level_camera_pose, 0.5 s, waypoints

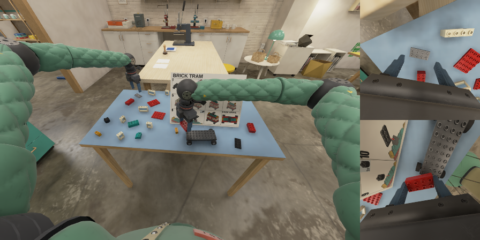R 28 460 443, -1 100 0, 52 1 -86, 63. L -342 473 848, 0 100 0, 79 0 -62, 77. Base. Head 6 43. Camera 540, 0 69 72, 100 0 0
R507615361499600500552501414063 L415618462500600500579500438077 B500500500 E500500

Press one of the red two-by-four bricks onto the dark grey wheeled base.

R533617355500600500505500400052
